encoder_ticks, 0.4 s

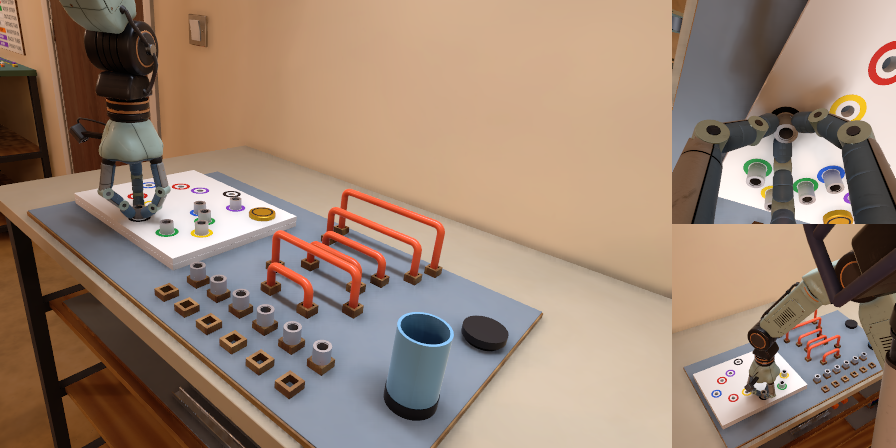R joints -25 22 114 -6 36 29, 388 185 47, 1 0 -100, 100 1 1, 13, tips 0 -13 144, 13 8 145, -13 6 144. Torso joints 256. Base. Camera 51 -501 362, 72 57 -40, 65 -75 9
1769,2299,3342,1975,2455,2374,13,0,-13,144,13,8,145,-13,6,144,256,0,0,2048

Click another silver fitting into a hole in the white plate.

1770,2320,3341,1972,2437,2377,16,0,9,130,-17,-10,120,18,-9,120,256,0,0,2048
